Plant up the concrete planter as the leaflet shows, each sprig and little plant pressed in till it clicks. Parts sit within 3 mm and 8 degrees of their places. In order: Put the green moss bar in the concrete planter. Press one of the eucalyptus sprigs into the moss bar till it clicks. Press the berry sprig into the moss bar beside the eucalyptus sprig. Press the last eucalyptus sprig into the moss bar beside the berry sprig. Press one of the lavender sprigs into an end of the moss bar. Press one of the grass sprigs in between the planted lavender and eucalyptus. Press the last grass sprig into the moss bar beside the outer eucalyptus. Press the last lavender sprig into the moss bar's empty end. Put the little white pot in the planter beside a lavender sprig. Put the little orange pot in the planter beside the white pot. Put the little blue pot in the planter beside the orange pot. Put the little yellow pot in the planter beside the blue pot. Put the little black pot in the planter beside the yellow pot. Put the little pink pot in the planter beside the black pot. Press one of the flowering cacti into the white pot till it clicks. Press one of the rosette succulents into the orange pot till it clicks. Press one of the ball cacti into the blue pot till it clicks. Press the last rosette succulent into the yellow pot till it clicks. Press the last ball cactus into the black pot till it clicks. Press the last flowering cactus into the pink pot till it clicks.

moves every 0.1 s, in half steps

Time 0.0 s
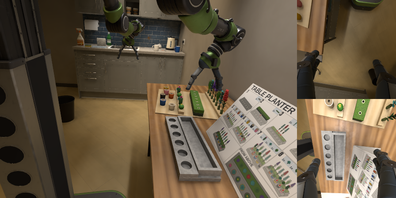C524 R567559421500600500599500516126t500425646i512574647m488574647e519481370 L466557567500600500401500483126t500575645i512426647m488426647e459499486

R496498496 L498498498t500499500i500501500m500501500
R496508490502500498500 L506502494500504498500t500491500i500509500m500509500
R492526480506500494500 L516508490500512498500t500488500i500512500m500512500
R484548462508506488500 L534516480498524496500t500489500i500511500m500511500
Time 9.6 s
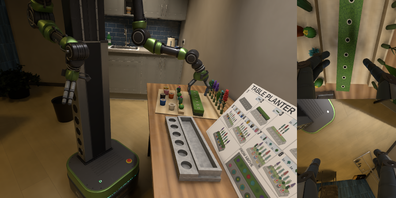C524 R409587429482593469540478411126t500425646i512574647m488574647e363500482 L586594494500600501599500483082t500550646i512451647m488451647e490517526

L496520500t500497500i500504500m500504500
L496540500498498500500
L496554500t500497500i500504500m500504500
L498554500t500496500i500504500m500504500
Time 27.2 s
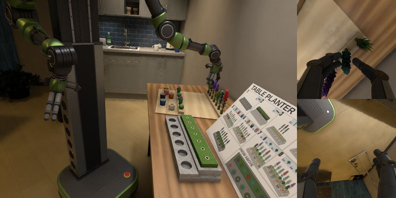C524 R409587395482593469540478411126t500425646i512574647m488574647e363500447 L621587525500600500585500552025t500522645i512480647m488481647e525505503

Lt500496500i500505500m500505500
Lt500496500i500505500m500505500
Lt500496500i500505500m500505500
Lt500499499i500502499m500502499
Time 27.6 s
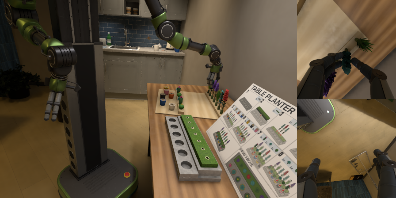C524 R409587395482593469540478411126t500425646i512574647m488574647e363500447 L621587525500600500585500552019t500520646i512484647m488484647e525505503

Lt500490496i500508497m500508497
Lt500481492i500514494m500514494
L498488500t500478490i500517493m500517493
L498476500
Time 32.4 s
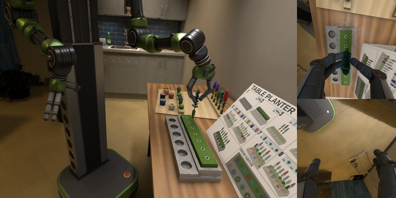C524 R409587395482593469540478411126t500425646i512574647m488574647e363500447 L558570410495600501600505494015t500517644i512485646m488485646e490516481

L482514418498510500500
L488508452
L494502478
L496500494
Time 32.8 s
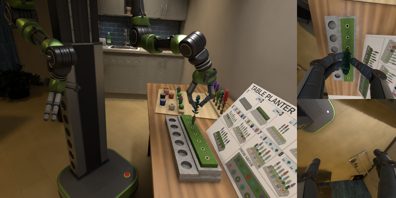C524 R409587394482593469540478411126t500425646i512574647m488574647e363500447 L556571402495600501599505490015t500517644i512485646m488485646e492514475

hold
hold
hold
hold
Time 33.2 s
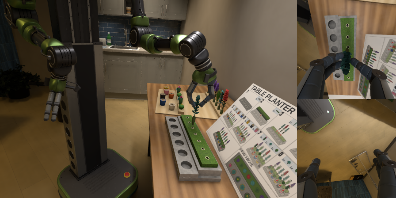C524 R409587395482593469540478411126t500425646i512574647m488574647e363500447 L556571402495600500599505490015t500517644i512485646m488485646e493514475

Lt500482493i500519491m500519491
L502500502
hold
hold
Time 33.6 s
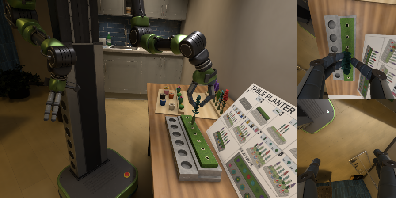C524 R409587394482593469540478411126t500425646i512574647m488574647e363500447 L556571402495600500599505490015t500518644i512486646m488486646e493514475

hold
hold
L498500502
L498504504500500498500
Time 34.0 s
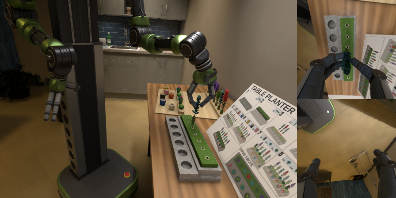C524 R409587394482593469540478411126t500425646i512574647m488574647e363500447 L556571402495600500599505490015t500518644i512486646m488486646e493514475

L498508504
L498510504500500496500
L498510504498500496500
L498512506498500496500
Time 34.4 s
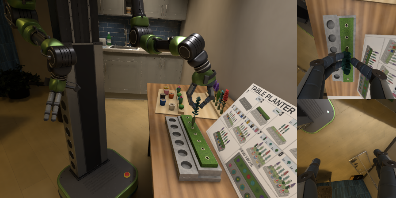C524 R409587394482593469540478411126t500425646i512574647m488574647e363500447 L556573402497600500599503490015t500518644i512486646m488486646e492515475

L498512506498500496500
L498512504
L500514502500500498500
L500514502
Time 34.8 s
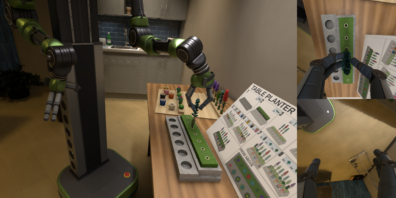C524 R409587395482593469540478411126t500425646i512574647m488574647e363500447 L556575403498600499599502490015t500518644i512486646m488486646e491515476

L500514500
L500514500
L498514502t500480492i500517492m500518492
L498514502
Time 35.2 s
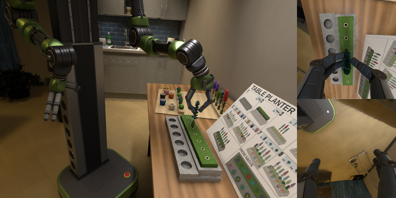C524 R409587394482593469540478411126t500425646i512574647m488574647e363500447 L556578403498600500599501490015t500518644i512486646m488486646e492515476

L498514502
L498514502
L500514502
L498514502
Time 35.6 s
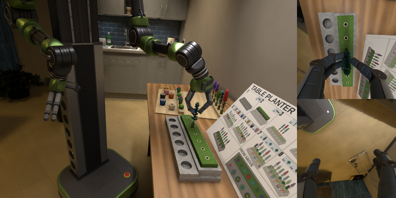C524 R409587395482593469540478411126t500425646i512574647m488574647e363500447 L556579403499600499599501490015t500518644i512486646m488486646e492515476

L498518504
L498524504
L498528504
L500498502
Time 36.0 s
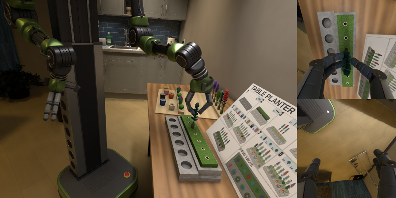C524 R408587395482593469540478411126t500425646i512574647m488574647e363500447 L556580402499600499599500490015t500518644i512486645m488486646e492515476

Lt500479491i500516494m500517494
hold
L500500502
hold
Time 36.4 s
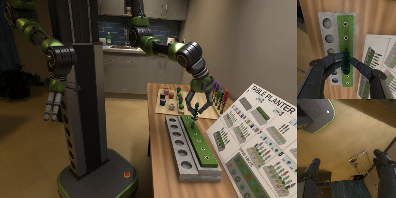C524 R409587394482593469540478411126t500425646i512574647m488574647e363500447 L556580402499600500599501490015t500517644i512485646m488485646e492515476

hold
L498500504t500487495i500512496m500512496
L498494504t500497499i500503499m500503499
L500478510500498500500t500501500i500499500m500499500
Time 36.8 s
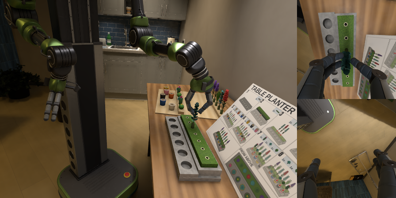C524 R409587394482593469540478411126t500425646i512574647m488574647e363500447 L556579403498600500599502490017t500519645i512484646m488484647e492515476

L504456518500496500500t500502500i500498500m500498500
L512438546500492500500t500503500i500497500m500497500
L522430576500486500500t500505500i500494500m500493500
L530442606500480500500t500515500i500485500m500484499
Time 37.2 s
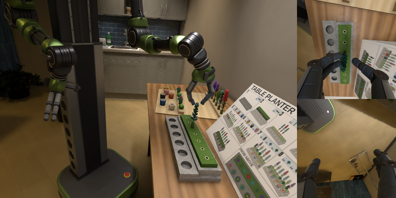C524 R409587394482593469540478411126t500425646i512574647m488574647e363500447 L559570411499600499600501495027t500523645i512480646m488479647e490516480

L538460622502474500500i500485500m500484499
L548474628502472500500t500510501i500488500m500489500
L560484626502468498500
L576488616502468498500
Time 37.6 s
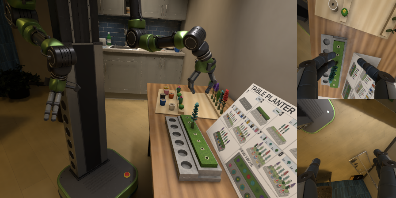C524 R409587395482593469540478411126t500425646i512574647m488574647e363500447 L566566428499600499600501509052t500535645i512466646m488466647e487517487

L590492606502468498500
L606494590502470498500
L616496578502472498500
L626496566502474498500
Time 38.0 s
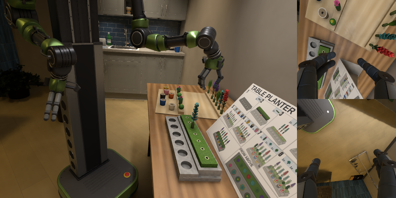C524 R409587395482593469540478411126t500425646i512574647m488574647e363500447 L584565445499600499596501528053t500536646i512466646m488465647e493516486

L630498557502478498500
L630498551500480498500
L624498548500484498500
L602496538500486498500
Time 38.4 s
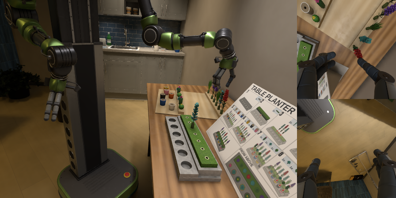C524 R409587395482593469540478411126t500425646i512574647m488574647e363500447 L605565453499600499592501538053t500536646i512466646m488465647e508512482

L576496530
L546496518
hold
hold
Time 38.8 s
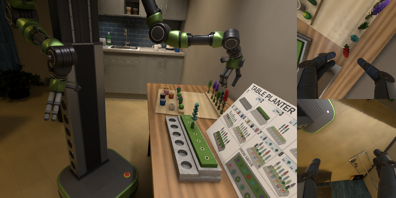C524 R409587395482593469540478411126t500425646i512574647m488574647e363500447 L613565456500600500591501541053t500536646i512466646m488465647e517508481

hold
hold
L498498500500498500500
hold
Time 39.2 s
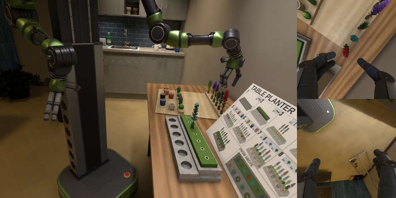C524 R409587395482593469540478411126t500425646i512574647m488574647e363500447 L613565456500600500591500541053t500536646i512466646m488465647e517508481

L498510500t500495500i500505500m500505500
L496528498
L496550498t500495500m500505500
L496566498t500494500i500505500m500505500
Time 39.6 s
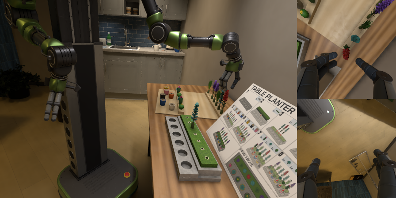C524 R409587395482593469540478411126t500425646i512574647m488574647e363500447 L613570456500600500591500542044t500531646i512470646m488470647e517508480

L498570500t500494500i500505500m500505500
L498564500t500494500i500505500m500505500
L498548500t500494500i500505500m500505500
Lt500494500i500505500m500505500
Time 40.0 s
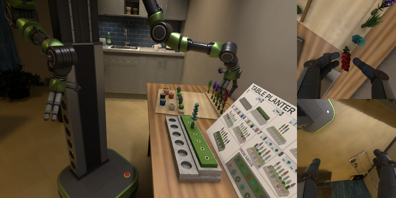C524 R409587395482593469540478411126t500425646i512574647m488574647e363500447 L613580456499600500591501542031t500523646i512476646m488476647e519507480

L496512502t500494500i500504500m500505500
Lt500494500i500504500m500505500
L496500502502500500500t500494500i500504500m500505500
Lt500494500i500504500m500505500
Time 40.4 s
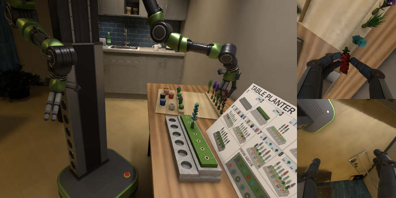C524 R409587395482593469540478411126t500425646i512574647m488574647e363500447 L613581456500600500591500542020t500517646i512480646m488480647e519507480

Lt500499500i500505500m500502500
Lt500491496i500506498m500507497
Lt500483492i500512496m500513495
Lt500476487i500517493m500518492
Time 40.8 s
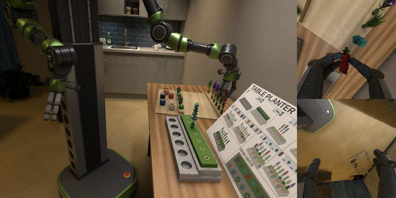C524 R409587395482593469540478411126t500425646i512574647m488574647e363500447 L613581456499600501591500542016t500515645i512481647m488482646e519507480

L498492500t500478489
L498484500t500478489i500518493m500518493
L498472500
L498462500
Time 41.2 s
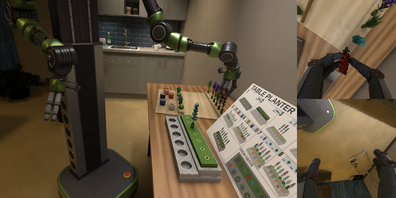C524 R409587395482593469540478411126t500425646i512574647m488574647e363500447 L613579456500600501591500542015t500514645i512482646m488482646e518507480

L498454502
L500450500
L498458502
L498472500
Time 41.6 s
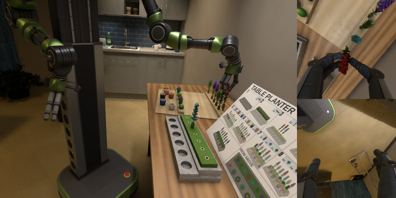C524 R409587395482593469540478411126t500425646i512574647m488574647e363500447 L613572456500600501591500542015t500514645i512482646m488482646e517508480

hold
hold
hold
hold
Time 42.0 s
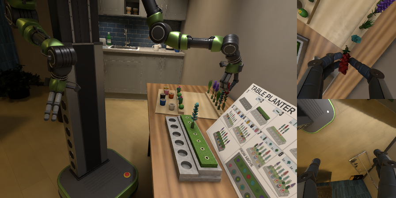C524 R409587395482593469540478411126t500425646i512574647m488574647e363500447 L613571456500600501591500542015t500514645i512482646m488482646e517508480

hold
hold
hold
hold
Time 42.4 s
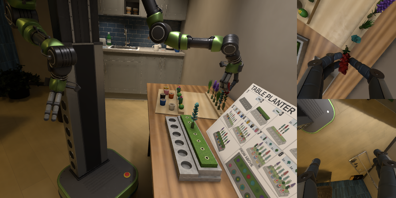C524 R409587395482593469540478411126t500425646i512574647m488574647e363500447 L613571456500600501591500542015t500514645i512482646m488482646e517508480

L482488484500506500500
L466478464500512500500
L444466438500520502500t500479490
L426456418500526502500
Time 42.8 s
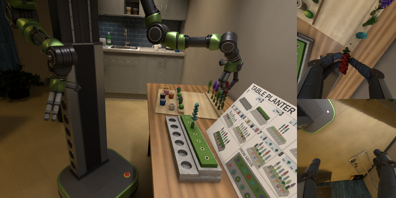C524 R409587395482593469540478411126t500425646i512574647m488574647e363500447 L608567450499600501594500535015t500514645i512482646m488482646e514509480

L416450404500532504500
L410446398500536504500
L408446396500536504500
L406446396500538504500
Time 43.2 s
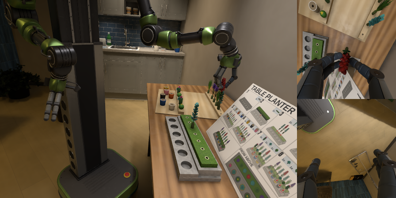C524 R409587395482593469540478411126t500425646i512574647m488574647e363500447 L595560435498600501598502519015t500514645i512482646m488482646e507512477

L408446396500538504500
L408446396500538504500
L406448394500538504500
L406450394500538504500
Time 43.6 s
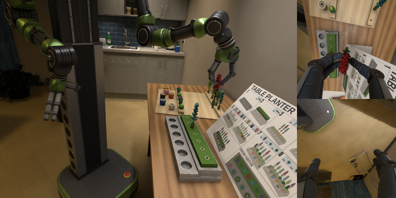C524 R409587395482593469540478411126t500425646i512574647m488574647e363500447 L581551418497600502600503497015t500514645i512482646m488482646e502512474

L404458392498538504500
L404470392498540504500t500480491i500519492
L408494396498538504500
L416522406498534504500
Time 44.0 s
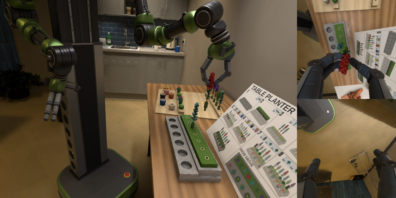C524 R409587394482593469540478411126t500425646i512574647m488574647e363500447 L564547398496600503596505473015t500514645i512482646m488482646e499511469

L438560430498524502500
L460590458500516502500
L480596482
L490582496
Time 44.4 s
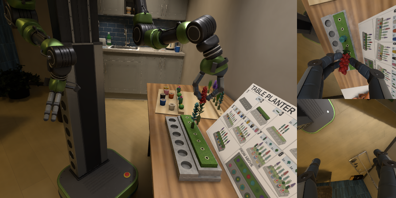C524 R409587394482593469540478411126t500425646i512574647m488574647e363500447 L557560390495600504593506465015t500514645i512482646m488482646e497511467

L496552500
hold
hold
L498500502498500498500
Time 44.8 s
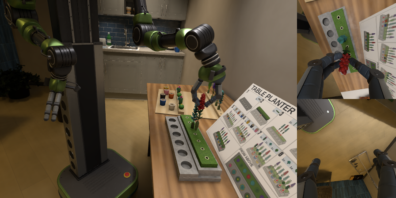C524 R409587394482593469540478411126t500425646i512574647m488574647e363500447 L557565390495600504593506465015t500514645i512482646m488482646e497511467

hold
hold
hold
L500500502
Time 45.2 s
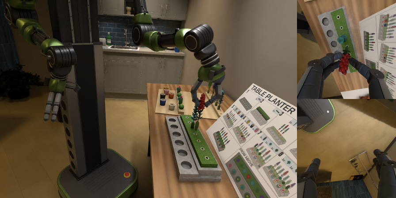C524 R409587394482593469540478411126t500425646i512574647m488574647e363500447 L557565390495600503593505464015t500514645i512482646m488482646e496512467

L500504502
L500510502
L500512502
L500512504
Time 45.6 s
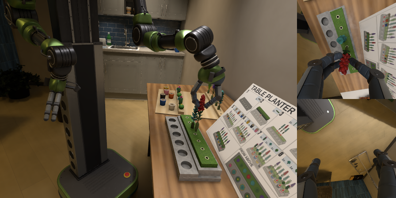C524 R409587394482593469540478411126t500425646i512574647m488574647e363500447 L557567390495600503593505465015t500514645i512482646m488482646e497512467

L500512504498500500500
L498514504
L498514502
L498514502
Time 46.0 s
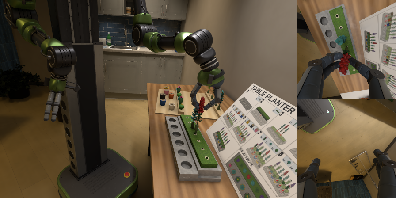C524 R409587394482593469540478411126t500425646i512574647m488574647e363500447 L557569391495600503593505465015t500514645i512482646m488482646e496512468

L498514502
L500514502
L498514502
L500514502
